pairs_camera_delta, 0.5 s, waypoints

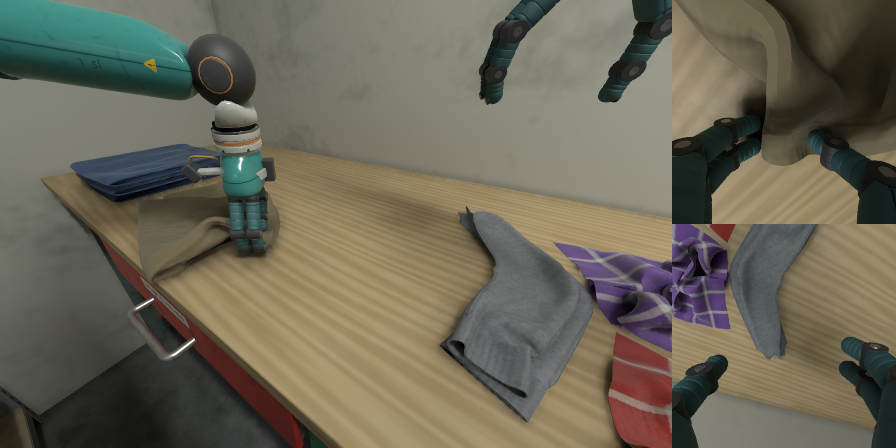R 231 -148 258, 3 77 64, -99 -9 15, 99, tips 0 -59 145, 12 58 147, -12 57 147. L -132 17 413, -1 81 58, -5 -58 81, 41, tips 0 30 145, 12 -28 146, -12 -28 146. Base. Head 35 30. Camera 1061, 0 -87 -50

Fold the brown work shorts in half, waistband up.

R: position x=+0 y=+0 z=+0 grip=+1 thumb thumb_x=+0 thumb_y=+0 thumb_z=+0 index index_x=+0 index_y=+0 index_z=+0 middle middle_x=+0 middle_y=+0 middle_z=+0 | L: position x=+0 y=+2 z=+1 rotation rx=-0.1 ry=+0.0 rz=+0.0 grip=-14 thumb thumb_x=+0 thumb_y=-8 thumb_z=+0 index index_x=+0 index_y=+7 index_z=+0 middle middle_x=+0 middle_y=+7 middle_z=+0
